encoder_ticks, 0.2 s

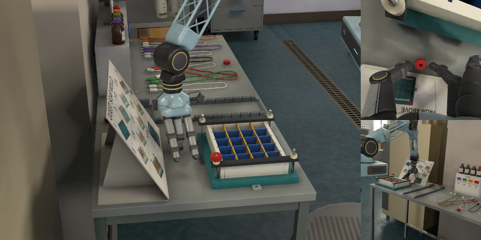R joints -11 60 21 86 -25 39 -70, 737 334 912, -2 5 -100, -38 92 5, 42, tips 0 -34 176, 30 119 162, 0 32 178, -30 125 157. Torso joints 663. Base. Camera 571 1829 1736, 9 -89 -44, -100 -9 -2
1919,2728,2289,3026,1762,2487,1252,42,0,-34,176,30,119,162,0,32,178,-30,125,157,663,0,0,2048

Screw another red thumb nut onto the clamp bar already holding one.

1916,2734,2285,3025,1761,2480,1258,43,0,-34,176,30,124,156,0,32,178,-30,125,157,663,0,0,2048
